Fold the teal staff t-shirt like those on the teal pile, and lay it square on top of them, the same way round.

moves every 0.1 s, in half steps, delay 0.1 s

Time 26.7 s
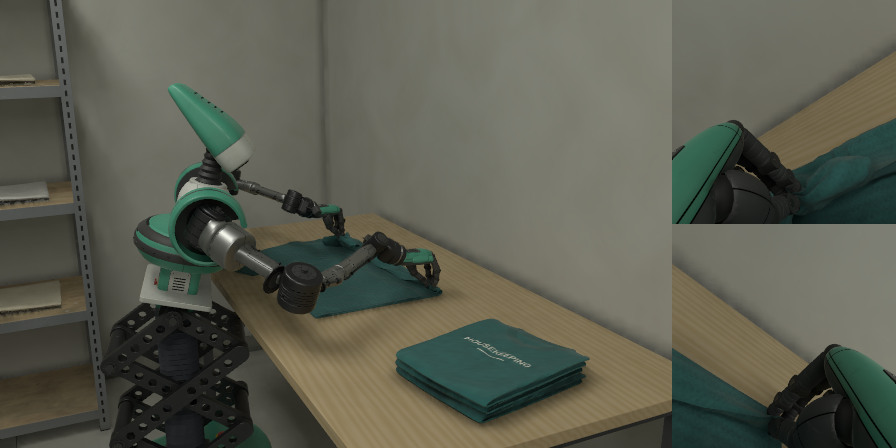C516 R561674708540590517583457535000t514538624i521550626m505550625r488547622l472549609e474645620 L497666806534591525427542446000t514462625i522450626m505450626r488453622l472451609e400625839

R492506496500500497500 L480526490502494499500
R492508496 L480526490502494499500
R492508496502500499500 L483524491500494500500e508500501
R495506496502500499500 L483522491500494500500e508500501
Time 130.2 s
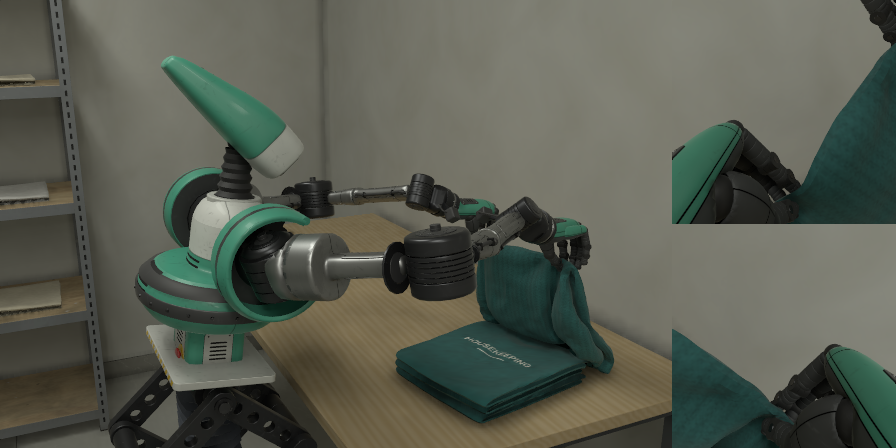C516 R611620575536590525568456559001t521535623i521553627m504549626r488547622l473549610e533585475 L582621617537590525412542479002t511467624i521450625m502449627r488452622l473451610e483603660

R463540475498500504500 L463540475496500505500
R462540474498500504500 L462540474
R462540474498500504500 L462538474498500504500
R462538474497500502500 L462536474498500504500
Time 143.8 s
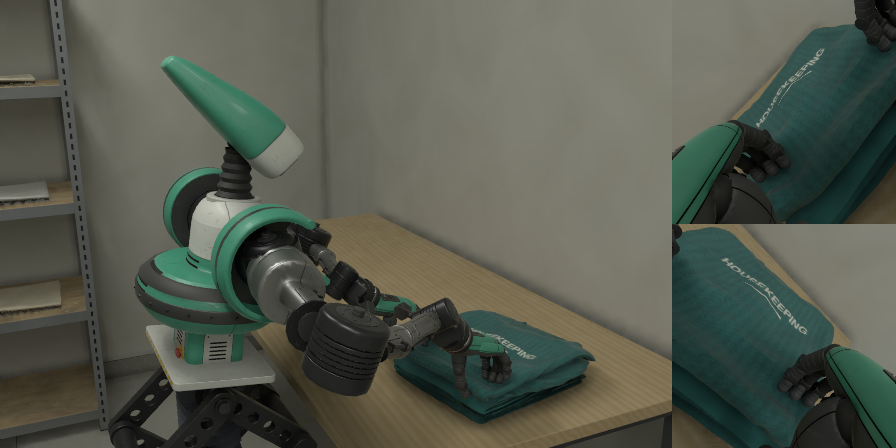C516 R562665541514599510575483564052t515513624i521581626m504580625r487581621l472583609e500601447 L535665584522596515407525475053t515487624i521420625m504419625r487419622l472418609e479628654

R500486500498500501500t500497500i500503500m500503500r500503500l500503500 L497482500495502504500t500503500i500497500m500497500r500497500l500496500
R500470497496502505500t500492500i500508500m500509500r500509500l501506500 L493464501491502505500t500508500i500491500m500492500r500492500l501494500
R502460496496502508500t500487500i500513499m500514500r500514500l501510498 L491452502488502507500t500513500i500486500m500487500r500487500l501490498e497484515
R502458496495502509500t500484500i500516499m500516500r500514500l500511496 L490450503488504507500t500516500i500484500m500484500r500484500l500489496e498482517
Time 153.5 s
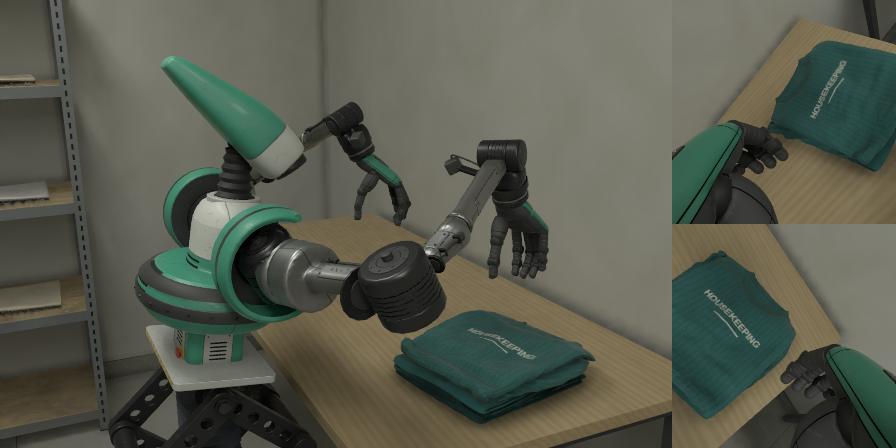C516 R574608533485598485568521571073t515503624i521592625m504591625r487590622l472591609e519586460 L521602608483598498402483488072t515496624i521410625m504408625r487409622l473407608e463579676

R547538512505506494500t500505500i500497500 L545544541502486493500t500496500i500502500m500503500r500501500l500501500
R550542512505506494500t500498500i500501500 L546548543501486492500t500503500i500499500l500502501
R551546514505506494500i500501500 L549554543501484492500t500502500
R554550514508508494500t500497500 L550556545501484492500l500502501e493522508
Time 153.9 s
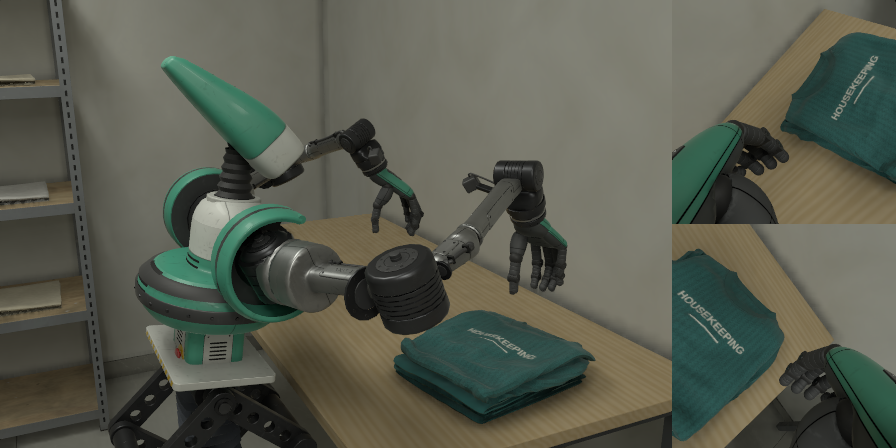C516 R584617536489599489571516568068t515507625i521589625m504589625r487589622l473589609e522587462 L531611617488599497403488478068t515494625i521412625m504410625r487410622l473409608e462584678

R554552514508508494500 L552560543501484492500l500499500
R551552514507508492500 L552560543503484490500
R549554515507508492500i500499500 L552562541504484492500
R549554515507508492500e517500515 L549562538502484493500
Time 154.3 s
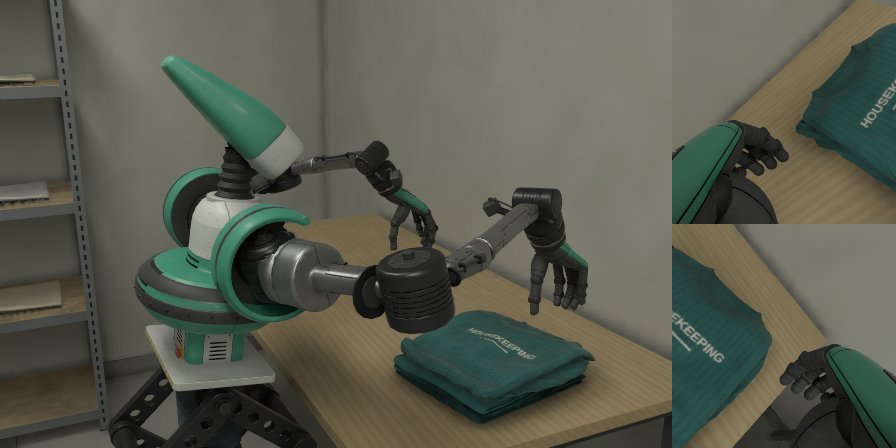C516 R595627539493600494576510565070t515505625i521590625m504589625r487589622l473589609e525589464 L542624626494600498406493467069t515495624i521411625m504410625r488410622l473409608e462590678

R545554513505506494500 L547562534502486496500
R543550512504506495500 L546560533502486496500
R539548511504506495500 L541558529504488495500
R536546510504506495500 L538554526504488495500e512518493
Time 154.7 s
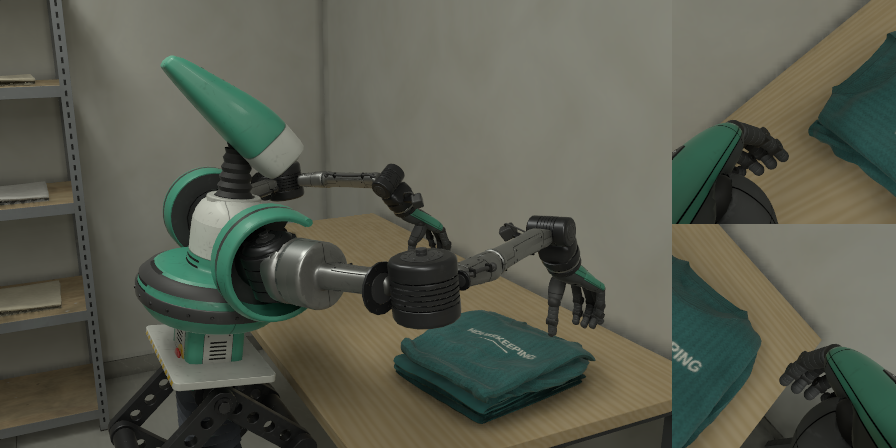C516 R605639542496600497579505562069t515505625i521589625m504589625r487589622l473589609e529589469 L552637633497600499410496457069t515495624i521411625m504410625r488410622l473408608e465595677

R532544508504506495500 L534548524502490496500e512514493
R527540509504506495500 L530544519502490496500e513516490
R523536507 L526542518500490497500e511518491
R523530507502504496500 L525538516502492496500
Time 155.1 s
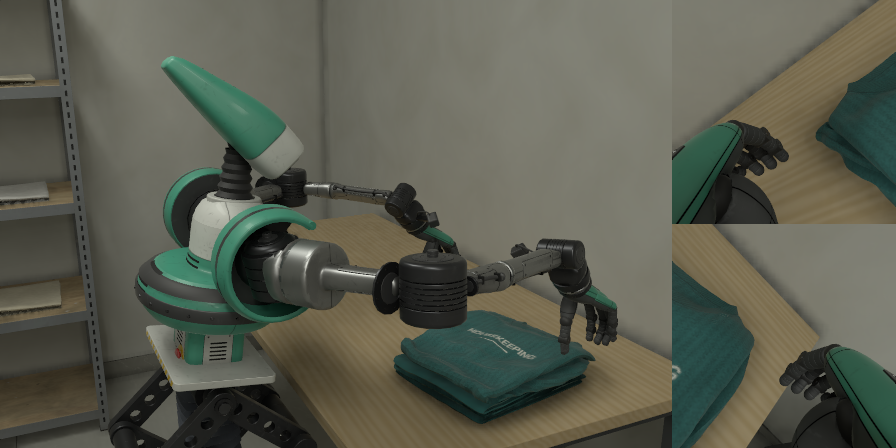C516 R612648543499600500581501558069t515505625i521589625m504589625r487589622l473589609e532591472 L559647638499600500413499450069t515495624i521411625m504410625r488410622l473408608e468598675

R519532505502504496500 L522538516500494497500
R518526506 L520530512500494497500
R511516504 L511518507
R503506500 L504506502
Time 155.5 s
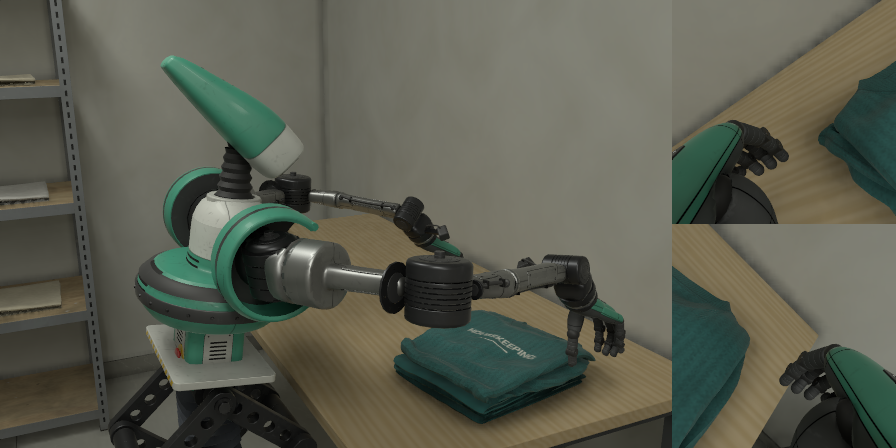C516 R616654545501600501582499557069t515505625i521589625m504589625r487589622l473589609e534593475 L564654641500600500416501446069t515495624i521411625m504410625r488410622l473408608e470601673

hold
hold
R500508500 L500508500
R501518502502500499500 L504520502502498499500
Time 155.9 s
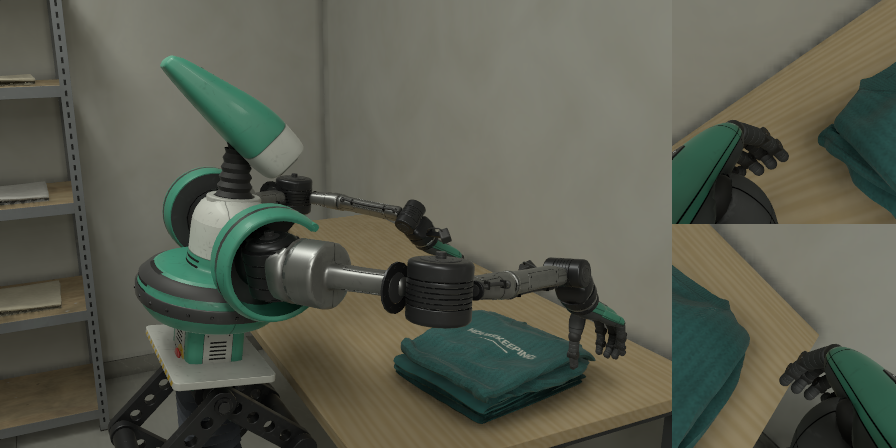C516 R616654545501600501582499557069t515505625i521589625m504589625r487589622l473589609e534593475 L564654641501600501416501446069t515495624i521411625m504410625r488410622l473408608e470602673

R501524502 L506526501
R501526502 L506526501
R501526502 L504528502
R501526502 L506528501500498500500
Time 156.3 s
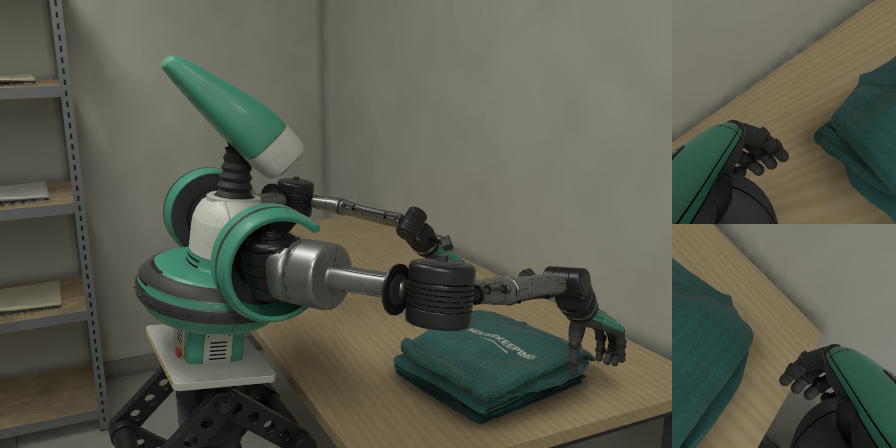C516 R616660545501600501582498557069t515505625i521589625m504589625r487589622l473589609e534595476 L565660642501600501416502446069t515495624i521411625m504410625r488410622l473408608e470604672

R500528503 L506530501
R500530503 L507530502
R500528503 L507530502499498498500e506508495
R500528503 L508528501e509504493
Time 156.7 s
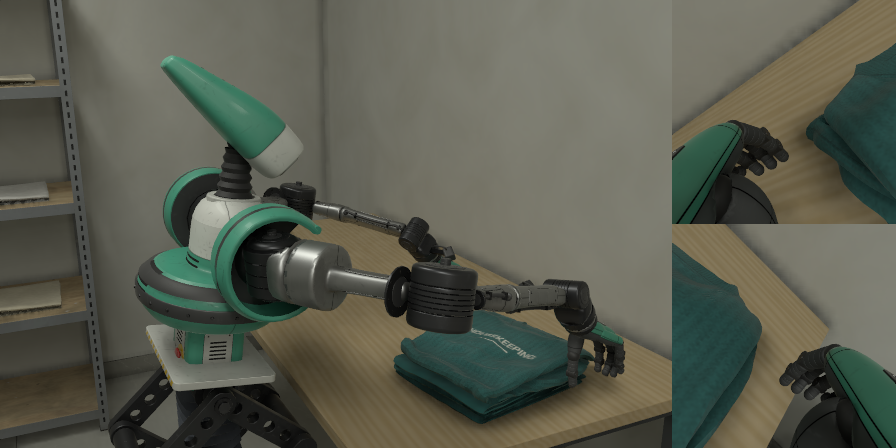C516 R616665546501600501582498557069t515505625i521589625m504589625r487589622l473589609e535596477 L566666642501600501417502445069t515495624i521411625m504410625r488410622l473408608e472607671

R498528504 L509526498500498500500e510508490
R498522507 L509522498
R496520508 L509518498502498499500
R495516506499502498500 L510512497
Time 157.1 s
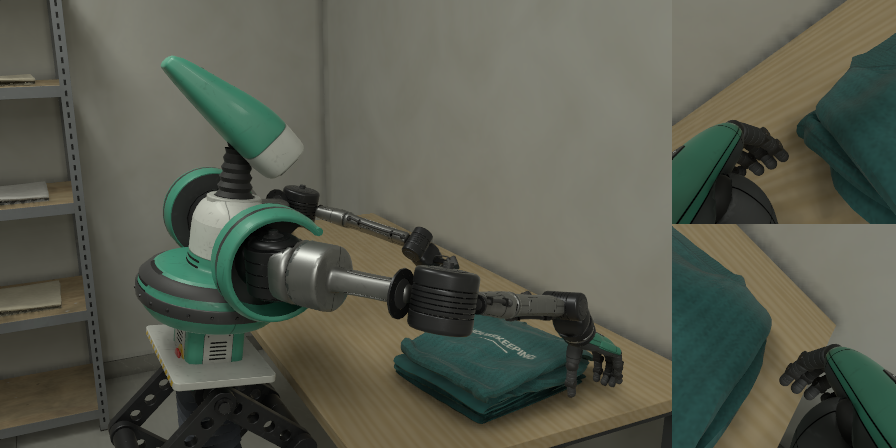C516 R616671547501600501582498557069t515505625i521589625m504589625r487589622l473589609e536598478 L568672642501600501417502444069t515495624i521411625m504410625r488410622l473408608e474609669

R495510509 L514506489
R491506515 L518504481500498500500
R486502521 L521502471
R481500528 L520500467
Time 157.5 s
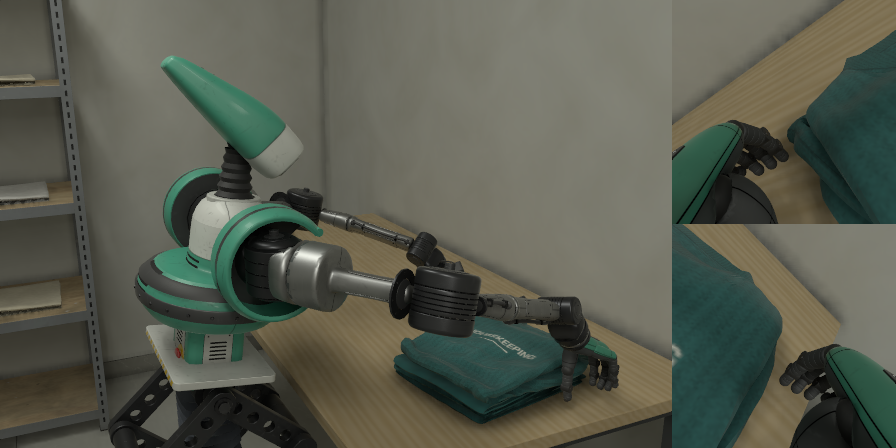C516 R614673549502600501583498556069t515505625i521589625m504589625r487589622l473589609e536598479 L572673639502600501418502443069t515495624i521411625m504410625r488410622l473408608e477610665

R481498528 L518498468
R483494524 L516494472
R485488519 L514490476
R488484517 L512486480
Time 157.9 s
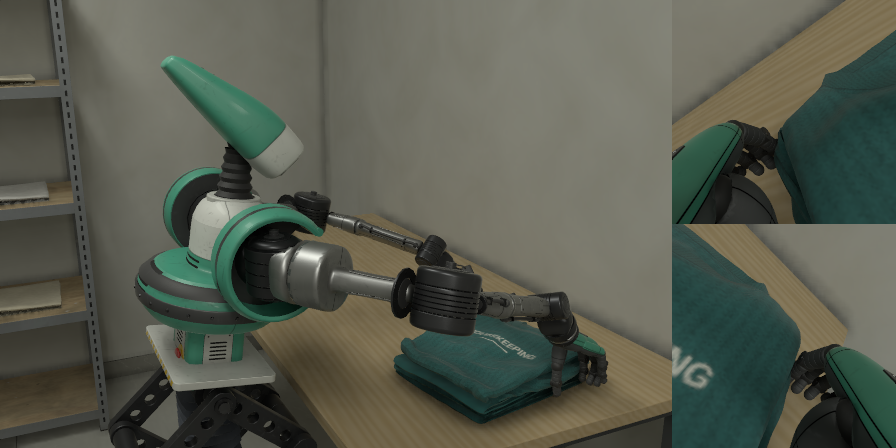C516 R611673554502600501583498556069t515505625i521589625m504589625r487589622l473589609e537598480 L575673633501600501418502443069t515495624i521411625m504410625r488410622l473408608e481610660

R488484514 L512484483
R490488513 L511486484
R491490512e502490503 L511488484
R491490512 L509490485e510490490
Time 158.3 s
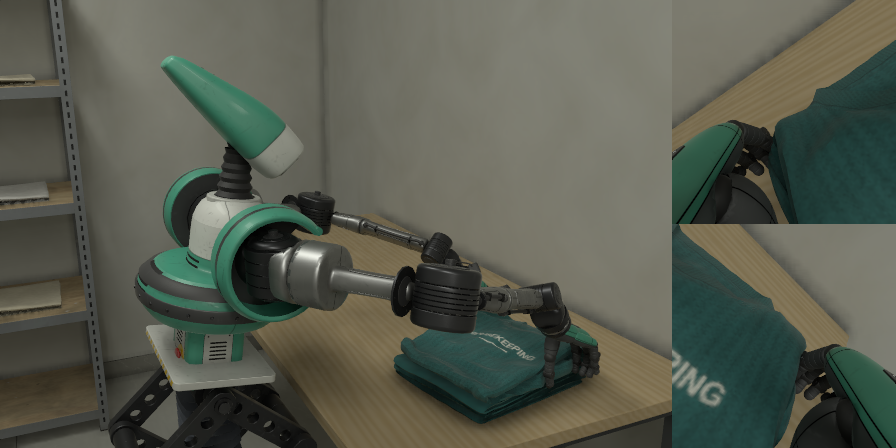C516 R609670557502600501583498556069t515505625i521589625m504589625r487589622l473589609e537597480 L578670630502600502418502443069t515495624i521411625m504410625r488410622l473408608e483610658

R491490512 L509490488
R493490511 L509488488
hold
hold
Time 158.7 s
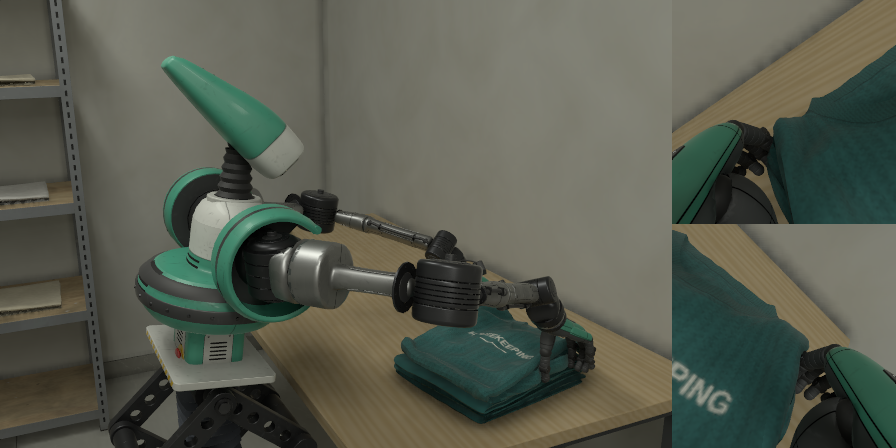C516 R607668560502600501583498556069t515505625i521589625m504589625r487589622l473589609e537596481 L580668627502600502418502443069t515495624i521411625m504410625r488410622l473408608e485608656

R498500501
hold
hold
Ri500501500
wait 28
R505500494 L495500506
R509502485 L489502516
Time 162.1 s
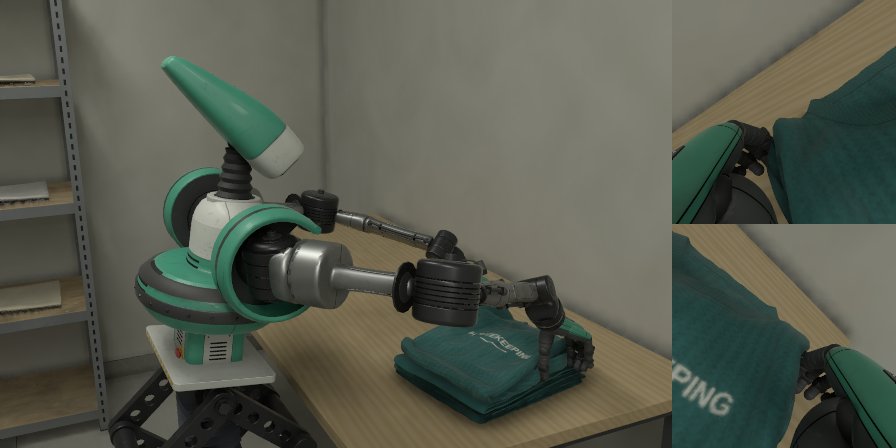C516 R607668559502600501583498556070t515505625i521589625m504589625r487589622l473589609e537596481 L580668627502600502418502443069t515495624i521411625m504410625r488410622l473408608e485608656

R512502480500498500500 L486502521
R514500479 L484500522498502501500
R514500476501500502500 L481500525
R516498472501500502500 L478500527
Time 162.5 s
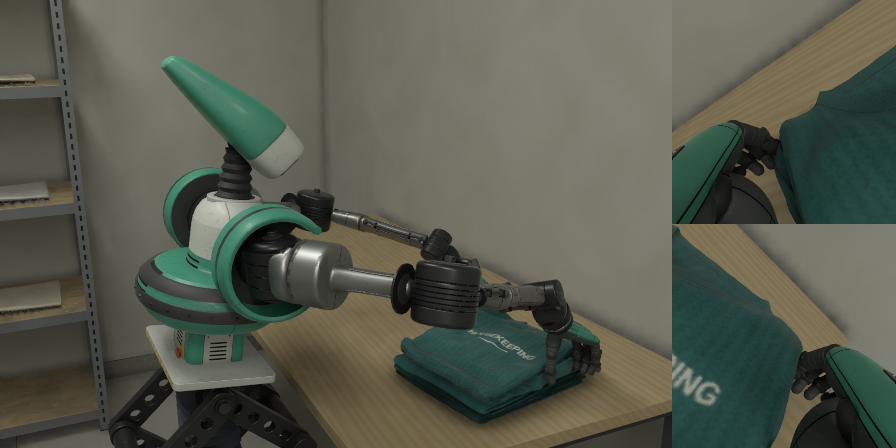C516 R610669555502600501582498557070t515505625i521590625m504589625r487589622l473589609e536596479 L576669632501600501418502443069t515495624i521411625m504410625r488410622l473408608e482608661

R518492468 L473494531
R518486468 L470486533
R515478471 L471480531e472484532
R512472476 L473474521
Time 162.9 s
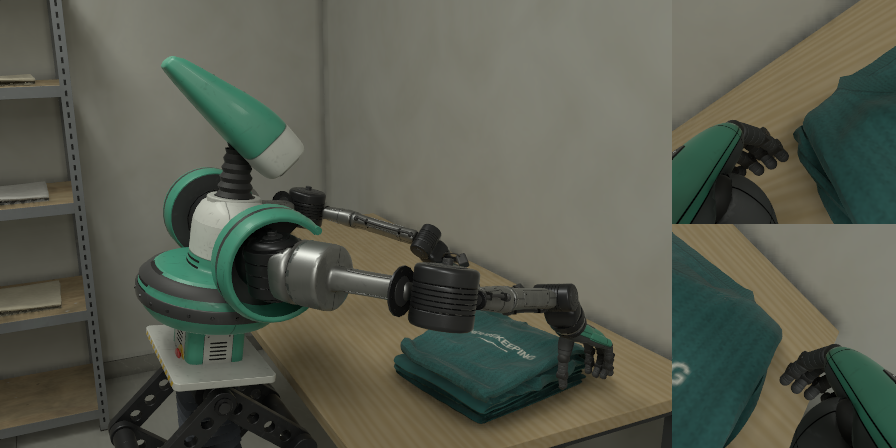C516 R614666549501600501582498557070t515505625i521590625m504589625r487589622l473589609e535596477 L571666638501600501418502443069t515495624i521411625m504410625r488410622l473408608e476607667

R506466482 L477470510
R502464486498500501500 L480466500
R497464490 L483464498
R495462491 L485462497498500501500
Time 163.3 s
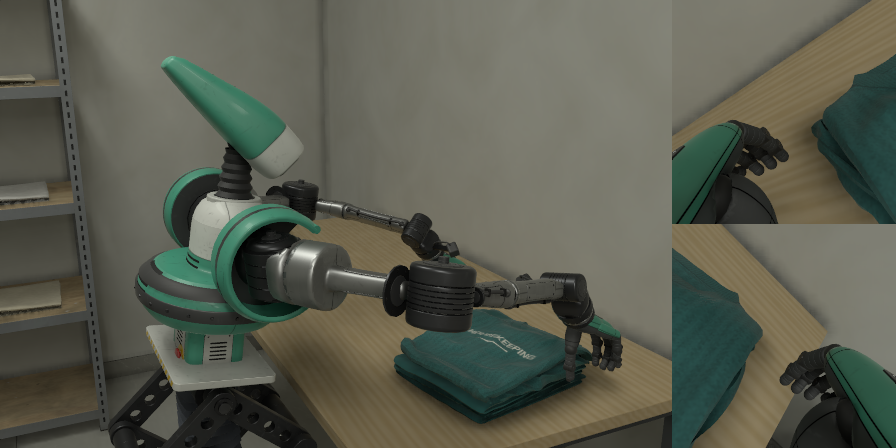C516 R615659546501600501582499557070t515505625i521590625m504589625r487589622l473589609e534594475 L566660639501600501418502443069t515495624i521411625m504410625r487410622l473408608e473604671

R494462492 L485460497
R494464492 L486462495
R494466495 L488464497
R494468495498500501500 L490466497e495480504
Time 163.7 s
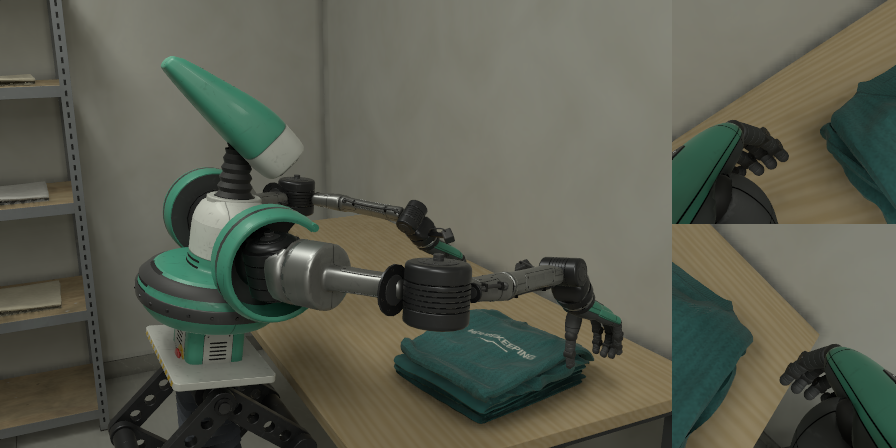C516 R613652544501600501582499557070t515505625i521590625m504589625r487589622l473589609e532593473 L564652638501600500418501443069t515495624i521411625m504410625r487410622l473408608e471601672

R492470496 L490468497
R492472496 L492472496500500503500
L495484496
hold
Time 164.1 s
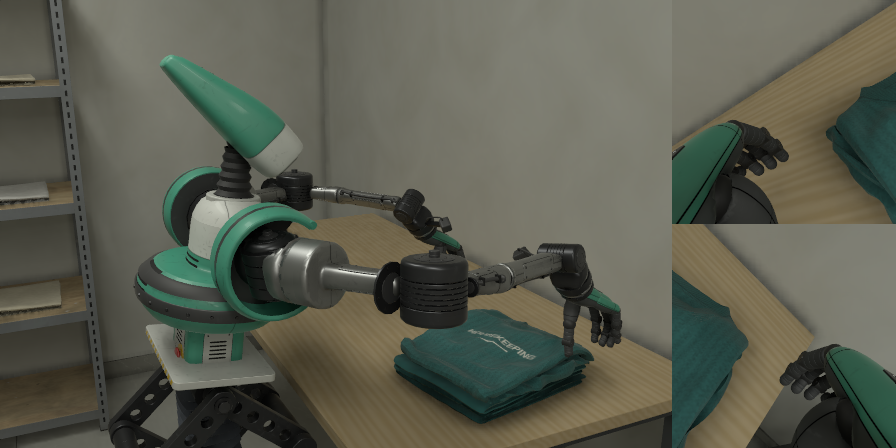C516 R612647543501600500582499557070t515505625i521590625m504589625r487589622l473589609e531591472 L562647638500600500418500443069t515495624i521411625m504410625r487410622l473408608e471599673

R500500500
hold
hold
hold
R504508502 L501510502t500495500i500505500m500505500r500504500l500505501
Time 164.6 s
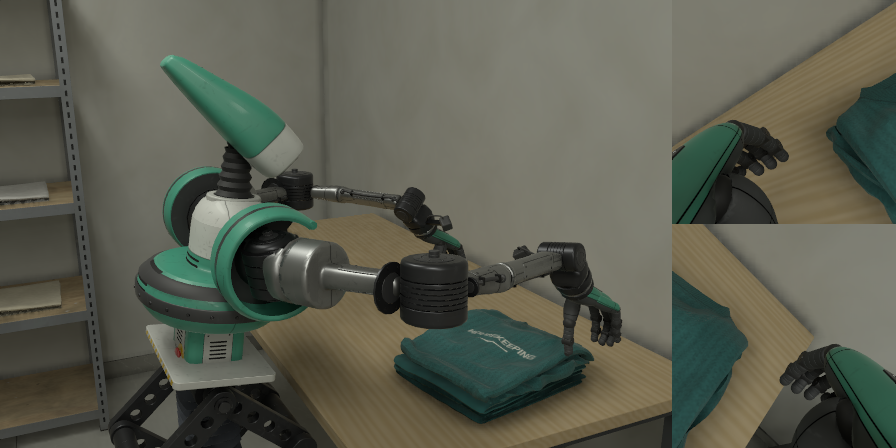C516 R612647543500600500582500557070t515505625i521590625m504589625r487589622l473589609e531591471 L562647638500600500418500443069t515495624i521411625m504410625r487410622l473408608e471598673

R509518505 L504520502
R513524507500502500500 L507526502499498498500i500505500m500505500r500504500l500504500
R513524507 L508524504t500497500i500502500m500501500r500504500
R513524507500502500500 L508526504502498499500t500488500i500506500m500503500
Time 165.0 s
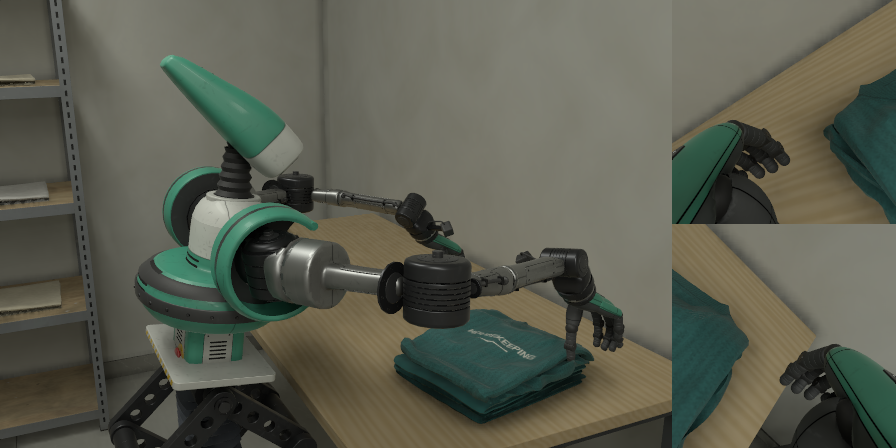C516 R615651545500600500583500556070t515505625i521590625m504589625r487589622l473589609e533592474 L563651638500600499418500442059t515490624i521417625m504416625r488415622l473414609e471601672

R512526509500502500500 L510528503502498499500t500498500i500502500m500501500
R512528509502502499500 L511530501t500502500i500499500
R513530510502504499500 L511534501500496500500
R513532513 L513534500
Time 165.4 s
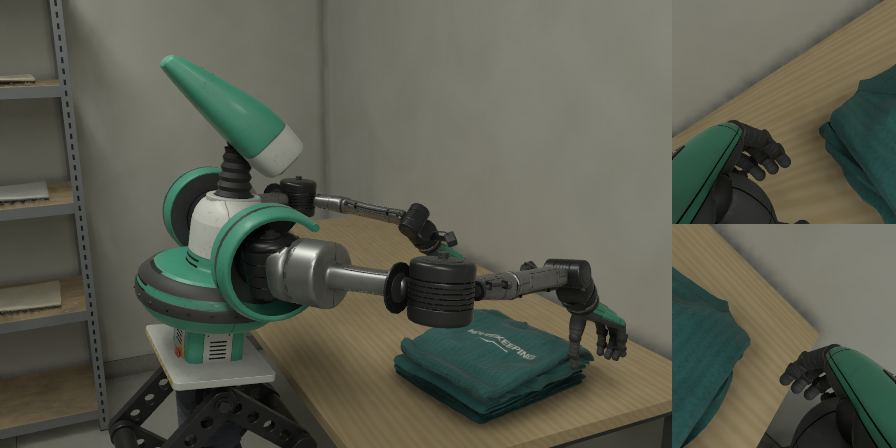C516 R617657546500600501584499555070t515505625i521590625m504589625r487589622l473589609e535594477 L566658639501600500419501441056t515488625i521418625m504417625r488417622l473414609e473604670

R512530516500504500500 L514534502502496499500e513506490
R509532515e512502521 L514534502500496497500e513508490
R509532515500504497500 L516532501500496497500
R505528516500504497500 L517530499
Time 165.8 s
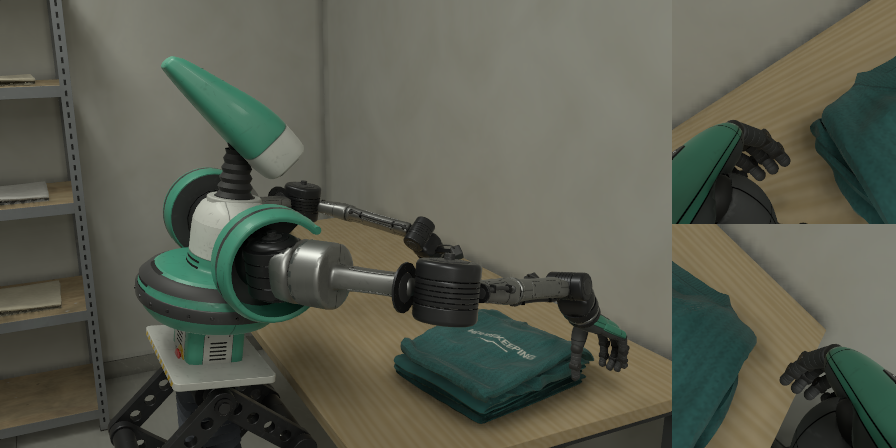C516 R619663549500600501585500553070t515505625i521590625m504589625r487589622l473589609e537595481 L568664639501600500421501439057t515489625i521417625m504417625r488417622l473414609e475605669

R501532517 L516530495500496500500
R499530521500504500500 L520528487
R495528526 L525526480502496499500
R491524530500504500500 L526520475
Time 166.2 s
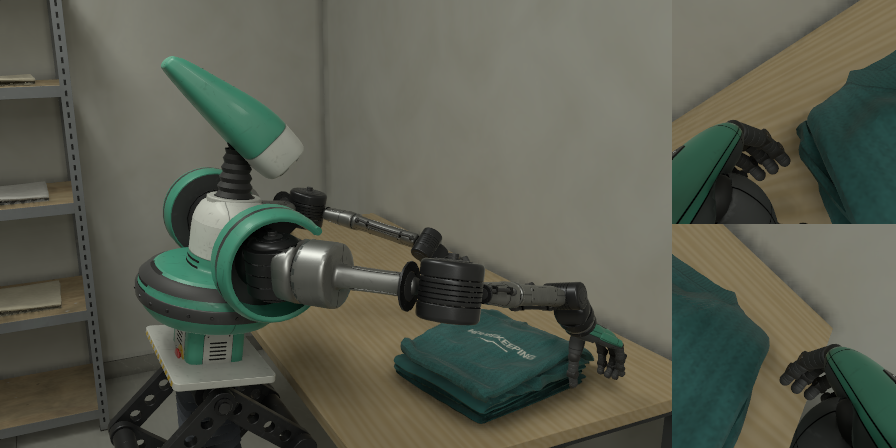C516 R619670554501600501586499551070t515505625i521590625m504589625r487589622l473589609e539597486 L573671637502600501422502437057t515489625i521417625m504417625r488417622l473414609e479609663

R487516533 L524508472500498500500
R485502529 L520494474
R484490525 L518484474
R484484522 L514482476
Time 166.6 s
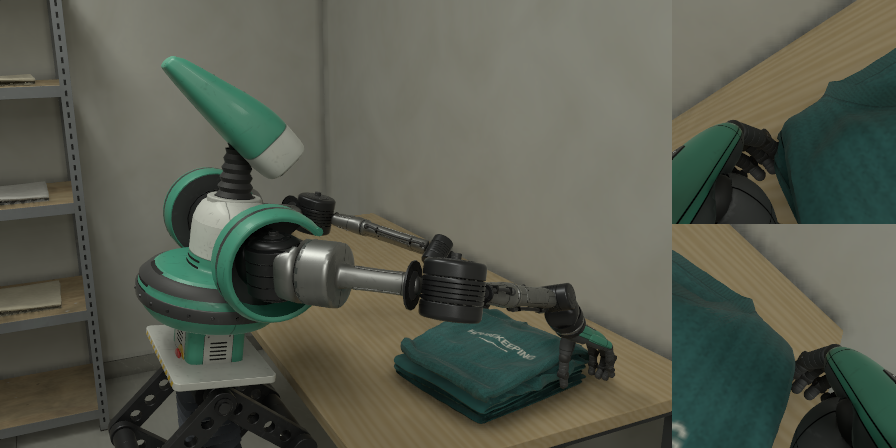C516 R617672560501600501587499550070t515505625i521590625m504589625r487589622l473589609e540597488 L578671631501600501423502436057t515489625i521417625m504417625r488417622l473414609e484610657

R485482519 L513486477
R486486518 L512490480
R488490517 L514490482
R488494517 L512492483e512490483
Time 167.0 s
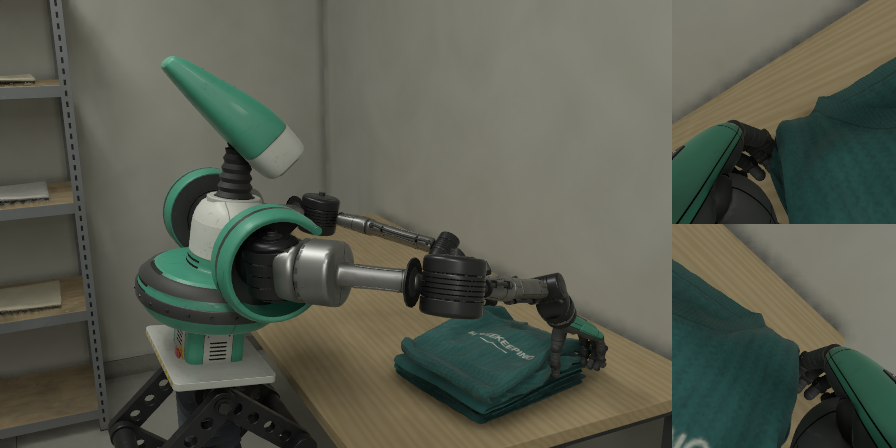C516 R614669564501600501587499550070t515505625i521590625m504589625r487589622l473589609e541596489 L581669627501600501423502436057t515489625i521417625m504417625r488417622l473414609e487609653

R489494516 L511494484t500501500
R492496509 L507496489
hold
L499500498
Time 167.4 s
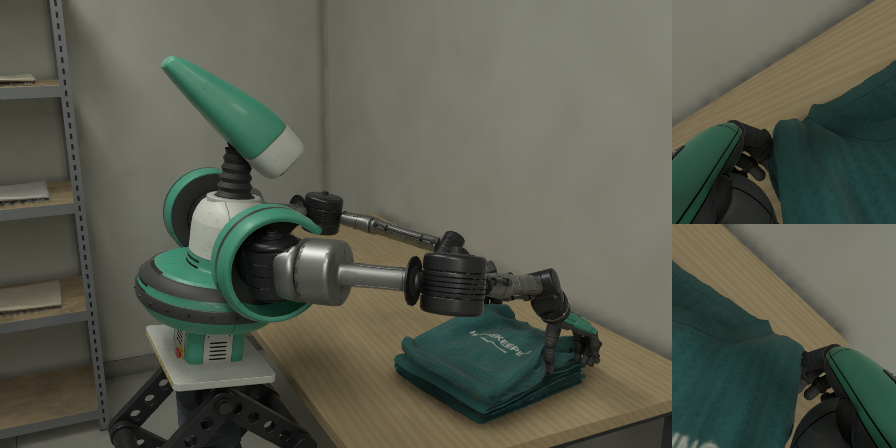C516 R612668566501600501587499550070t515505625i521590625m504589625r487589622l473589609e541596489 L582668625502600501423502436057t515489625i521417625m504417625r488417622l473414609e488608651

hold
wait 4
R507500492 L495502509
R515502483 L488504520
R520502477 L482504526t501501499
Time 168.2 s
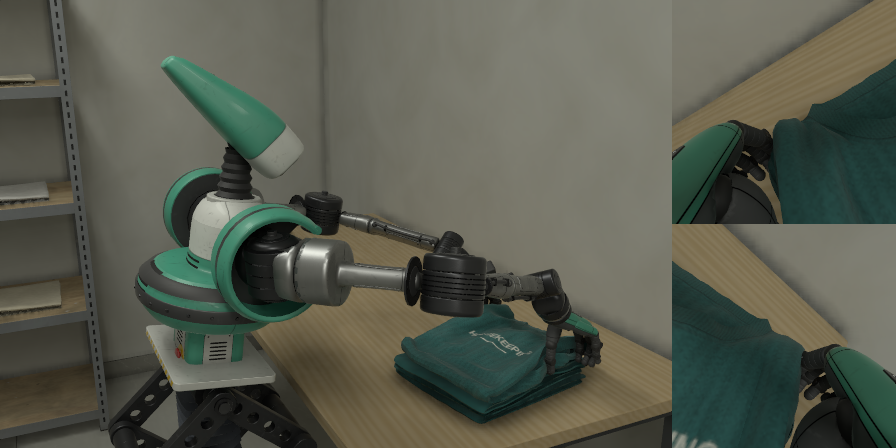C516 R614668565501600501587499550070t515505625i521590625m504589625r487589622l473589609e541596489 L581669627502600501423502436057t515489625i521417625m504417625r488417622l473414609e487609653

R519500475502502499500 L481502528
R518498471 L478498530t500499500
R516496465499500498500 L475496532t500500501
R516488459499498498500 L468490537500502500500
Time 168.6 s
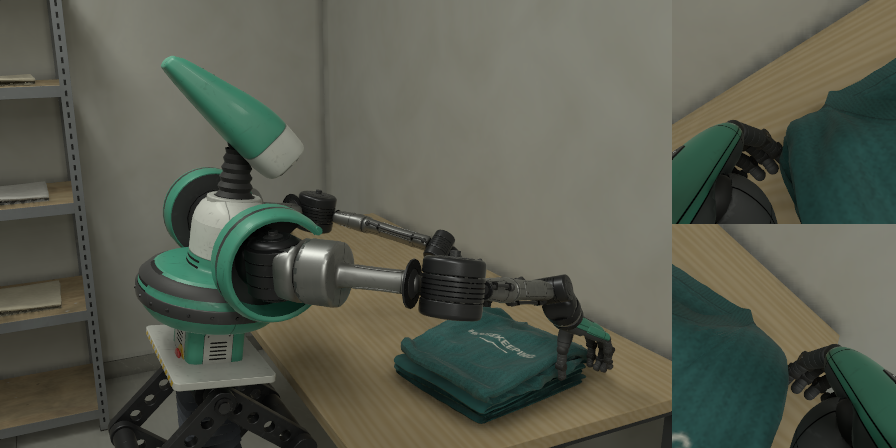C516 R618668559501600501587498549070t515505625i521590625m504589625r487589622l473589609e540596487 L577669633502600501423502436057t515489624i521417625m504417625r488417622l473414609e483609659

R517478456500498500500 L464482538500504500500
R513470465500498500500 L464474528500506500500e468478540
R504466476498498501500 L469468512500506503500e475478530
R496462482500496503500 L473464501500506503500e480482520
